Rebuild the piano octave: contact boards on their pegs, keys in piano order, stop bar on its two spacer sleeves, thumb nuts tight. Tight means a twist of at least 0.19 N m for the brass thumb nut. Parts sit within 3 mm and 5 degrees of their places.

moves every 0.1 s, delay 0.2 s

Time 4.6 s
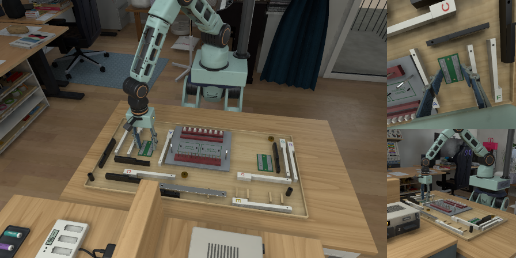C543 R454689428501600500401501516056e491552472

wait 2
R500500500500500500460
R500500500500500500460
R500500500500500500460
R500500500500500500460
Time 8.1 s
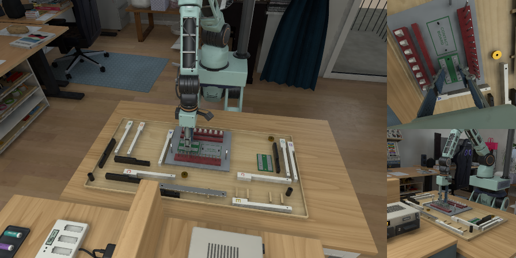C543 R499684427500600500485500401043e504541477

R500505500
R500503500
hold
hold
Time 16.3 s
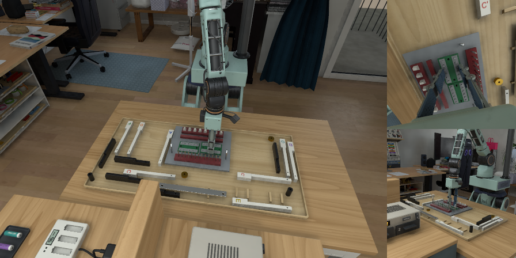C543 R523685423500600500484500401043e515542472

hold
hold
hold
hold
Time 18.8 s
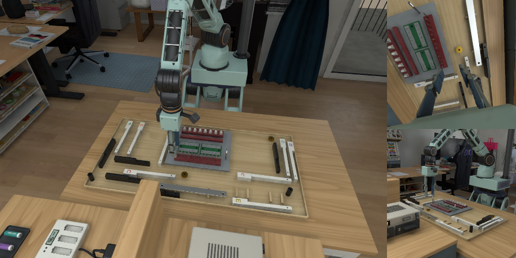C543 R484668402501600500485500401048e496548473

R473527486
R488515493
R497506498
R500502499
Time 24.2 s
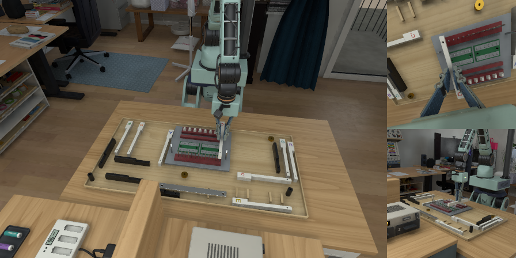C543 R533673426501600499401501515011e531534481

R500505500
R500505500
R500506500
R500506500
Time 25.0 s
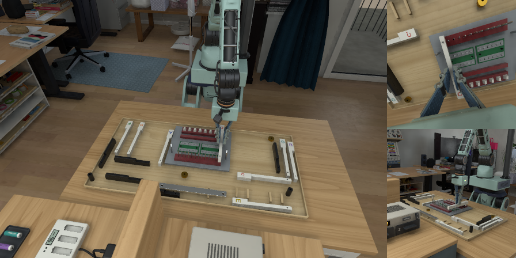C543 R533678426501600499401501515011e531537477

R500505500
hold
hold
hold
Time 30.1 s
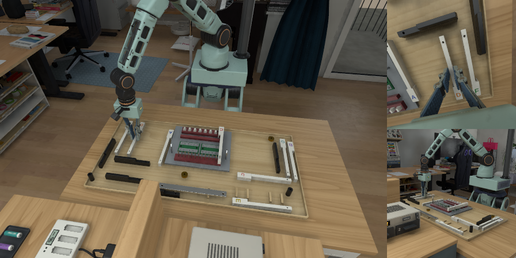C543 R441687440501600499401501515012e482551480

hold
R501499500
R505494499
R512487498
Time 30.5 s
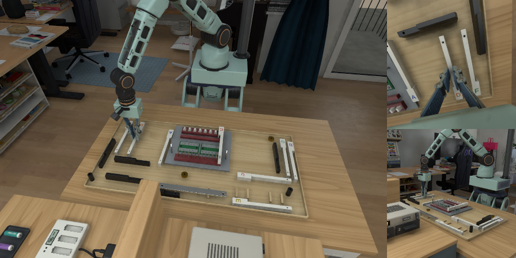C543 R441687440501600499401501515011e482551480

R528475495
R545464493
R557462490501500500500
R563469489
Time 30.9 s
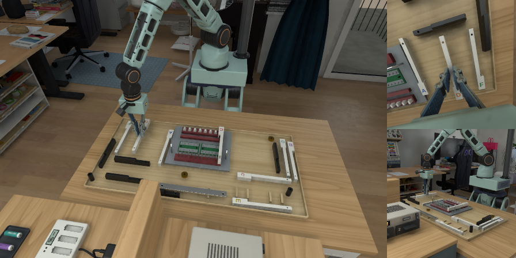C543 R449679438500600499401501515011e488546482

R565482489
R566493490
R566499489
R565500489
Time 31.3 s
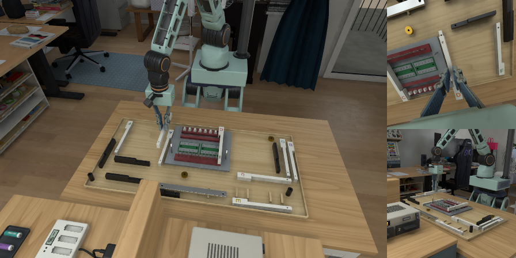C543 R481668433500600500401500515011e509533487

R565500488
R565501489
R560503490
R551505491
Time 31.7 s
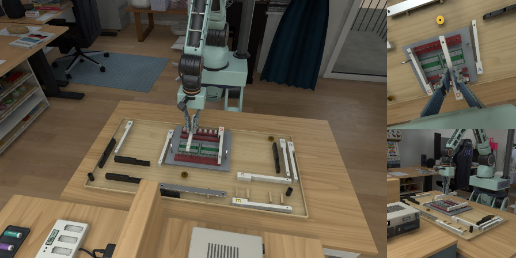C543 R510668429500600500401500515011e521532486

R536507494
R518506497
R507504499
hold
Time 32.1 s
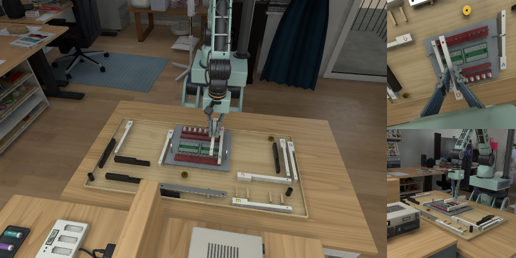C543 R525670427500600500401500515011e527533484

hold
hold
R499501500
R499503499501500501500
R499504499
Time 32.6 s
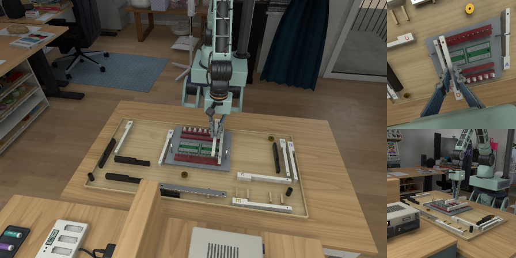C543 R526671426501600500401501515011e527533483

R499504500
R500503500
R500503500
R500504500
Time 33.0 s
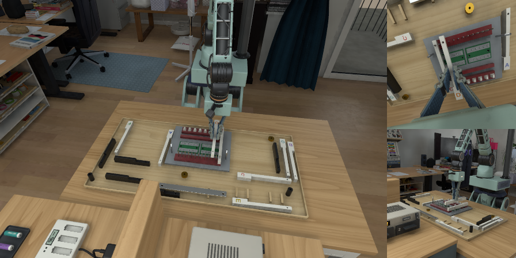C543 R526673426500600501401500515011e527534481

R500505500
R500505500
R500505500
R500506500
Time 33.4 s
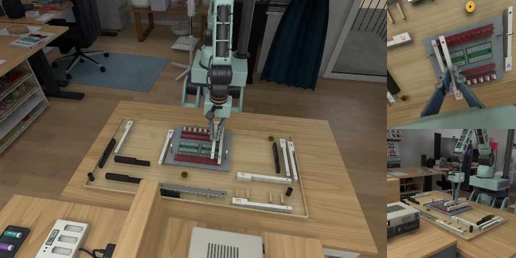C543 R526674426500600501401500515011e527535480

R500506500
R500506500
R500505500
R500505500
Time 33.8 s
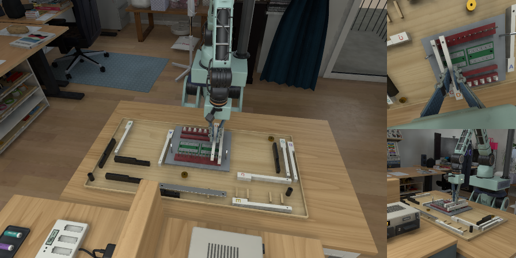C543 R526677426500600501401500515011e527536478

R500505500
R500506500
R500506500
R500505500
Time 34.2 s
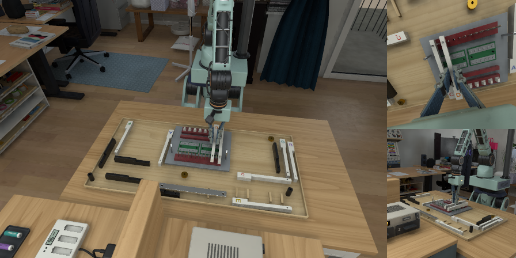C543 R526680426500600501401500515011e527537476

hold
hold
R500500500500500500510
R500500500500500500505
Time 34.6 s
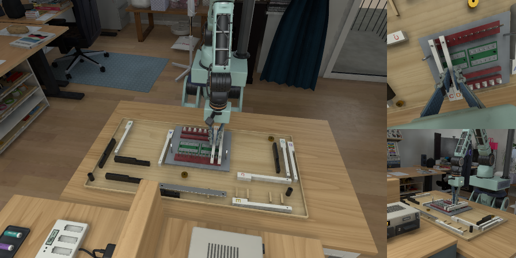C543 R526681426500600501401500515011e527538475

hold
hold
hold
R500497500
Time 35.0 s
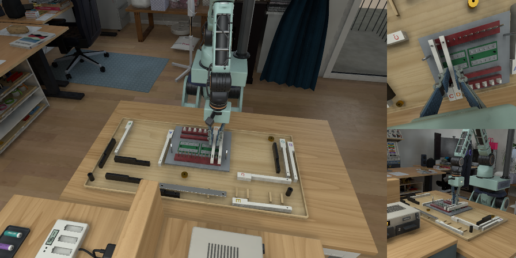C543 R526681426500600501401500515016e527538475

R501492499
R505484492500495500500
R511476480500487499500
R518478465500477499500
R525487452500467500500
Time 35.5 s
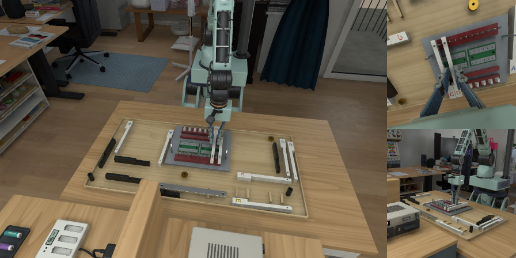C543 R528676424500600501400500510016e527536478

R531496443500462500500
R533500440500460500500
R532500441499460500500
R532500441499461499500
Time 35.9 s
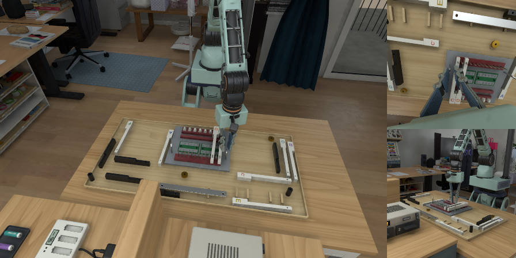C543 R537671406500600501405501468016e528542470

R531502442499461499500
R530505443498462500500
R529511447498465500500
R526521454498470499500
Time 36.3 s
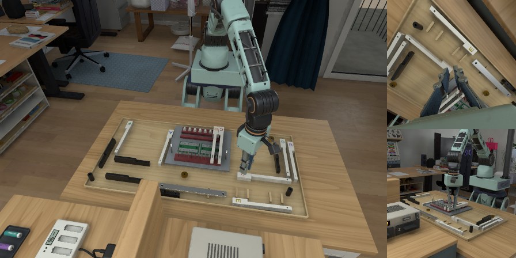C543 R552671380500600502440502420016e530560454

R519526465499477499500
R511521478498486500500
R506514490498494500500
R502505496
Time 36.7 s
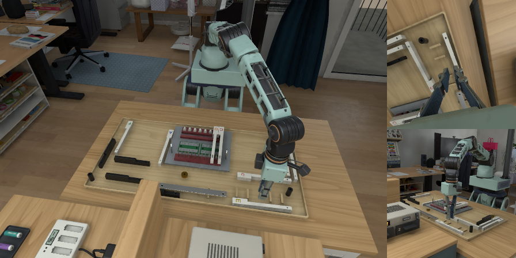C543 R563678361501600502482502402016e538586442

hold
hold
hold
R499503500500500500508
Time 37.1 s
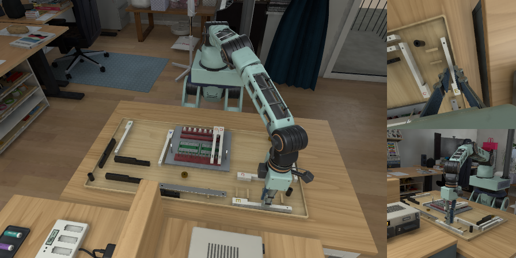C543 R564682359500600500487500401016e540592441

R499507501
R499510501
R500511500
R500510499
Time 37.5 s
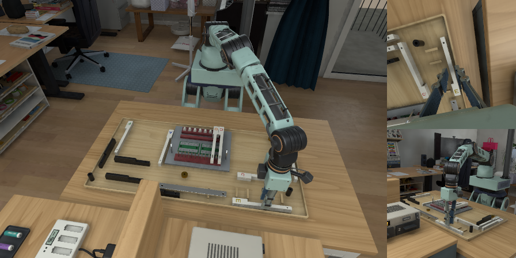C543 R564684359500600500487500401024e540592441

R500506500
R500502500
R500501500
hold
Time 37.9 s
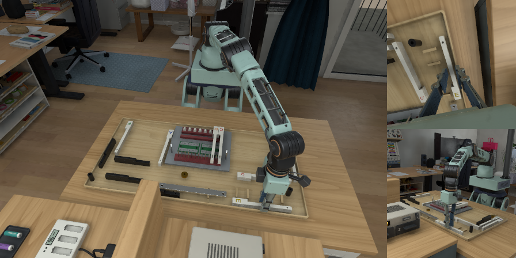C543 R564687359500600500487500401024e540594440

hold
R500500500500500500476
hold
hold
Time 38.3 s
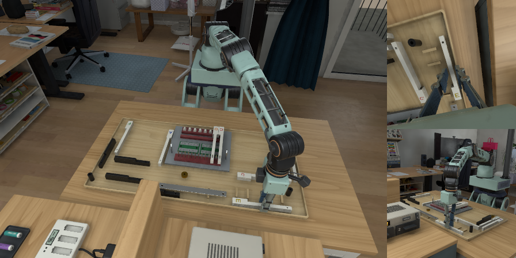C543 R564688359500600500487500401024e540594440

hold
hold
hold
R500499501
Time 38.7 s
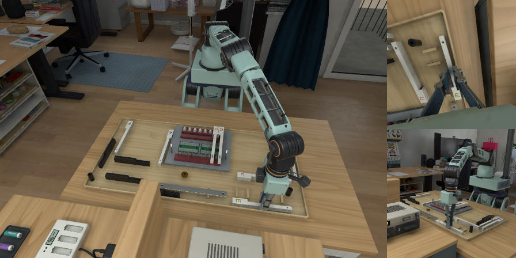C543 R564688359500600500487500401011e540594440

R498494503500502500500
R495487506500505500500
R488476518500512500500
R481466532500520500500
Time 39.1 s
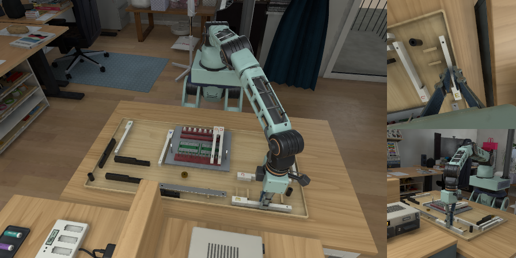C543 R563685360500600500484500401011e539590441

R472463544500528500500
R467467552501534499500
R464479557502537499500
R463490559502538500500
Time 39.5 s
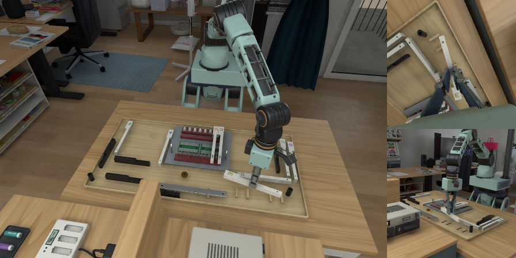C543 R554672374500600498453499412011e532568449

R464498558502538500500
R465500557502537500500
R465500557502537500500
R465500557501538500500
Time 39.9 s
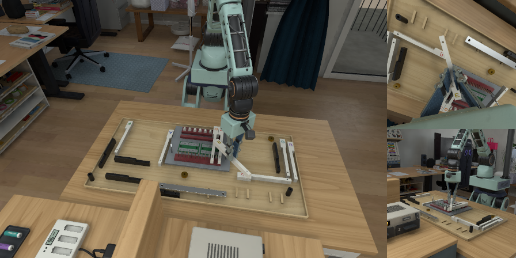C543 R538668399501600498413500451011e526545466

R468502551501534500500
R473506543502528500500
R482507528502519500500
R491507514501510500500
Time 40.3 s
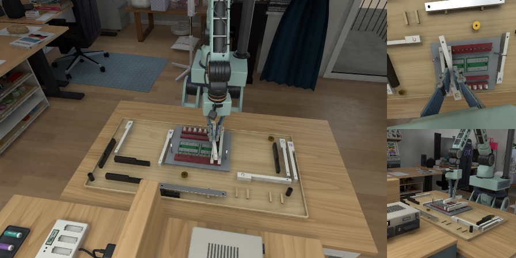C543 R523669422501600499400501502011e524534481

R497504505
hold
hold
hold
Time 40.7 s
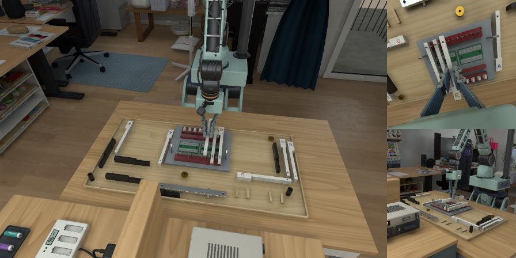C543 R519671428501600500401501516011e523533484

hold
R500501499
R500503499
R500504499
R500503500
R500503500
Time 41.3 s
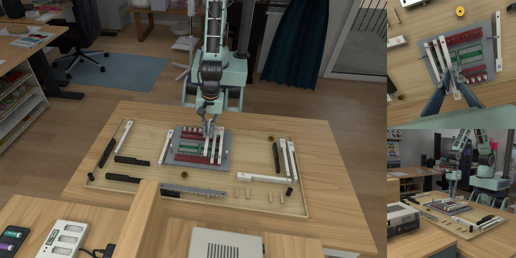C543 R519672428501600500401501515011e523533483

R500504500
R500504500
R500504500
R500505500
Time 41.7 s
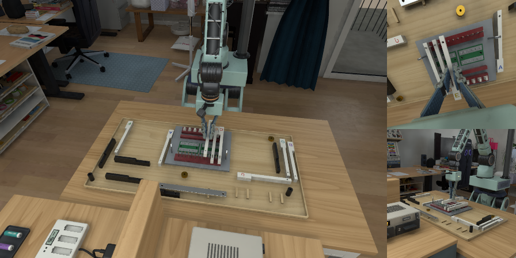C543 R519673428501600500401501515011e523534482

R500506500
R500506500
R500505500
R500505500
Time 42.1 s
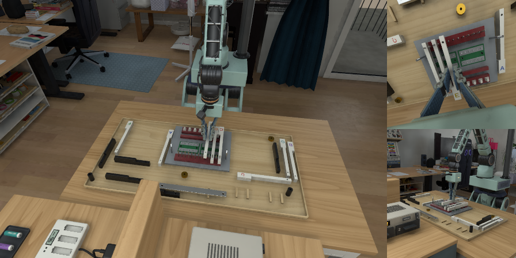C543 R519676428501600500401501515011e523535480

R500506500
R500506500
R500505500
R500505500
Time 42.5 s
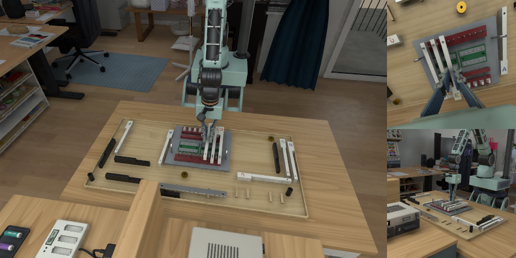C543 R519678428501600500401501515011e523536478

R500506500
R500506500
hold
hold
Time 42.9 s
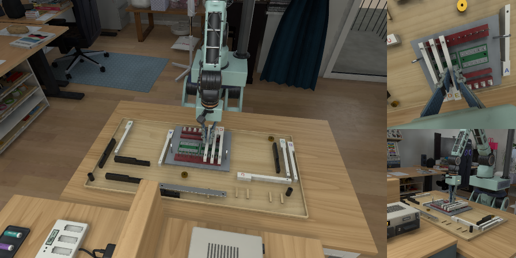C543 R519681428501600500401501515011e523537477

R500500500
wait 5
R500500500500500500510
R500500500500500500505
hold
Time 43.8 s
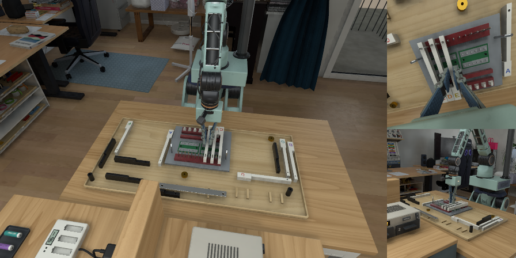C543 R519681428501600500401501515011e523538476

hold
R500498500
R499494500
R492489502
R479485504
